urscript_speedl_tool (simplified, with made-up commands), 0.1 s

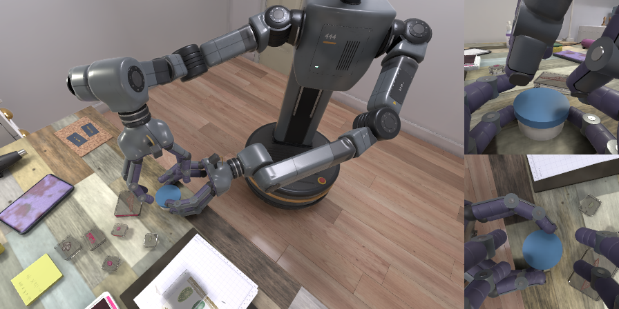R -151 513 330, 19 95 -25, -80 0 -60, 80, tips 22 -50 176, 22 49 176, -22 50 176, -22 -50 176. L -148 572 335, -91 10 -40, -40 -1 91, 57, tips 22 38 176, 22 -38 176, -22 -39 176, -22 39 176. Camera 609, 3 77 64, 100 -4 0

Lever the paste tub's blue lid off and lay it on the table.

right: speedl(in_tool([0.003, 0.003, 0.011, -0.05, -0.16, -0.01]), a=5)
right: rq_move(119)
right: set_thumb([0.000, 0.000, 0.000])
right: set_index([0.000, 0.000, 0.000])
right: set_middle([0.000, 0.000, 0.000])
right: set_ring([0.000, 0.000, 0.000])
left: speedl(in_tool([-0.010, 0.003, 0.006, 0.00, 0.00, 0.00]), a=5)
left: rq_move(204)
left: set_thumb([0.000, -0.081, -0.020])
left: set_index([0.000, 0.132, -0.040])
left: set_middle([0.000, 0.122, -0.039])
left: set_ring([0.000, -0.123, -0.039])
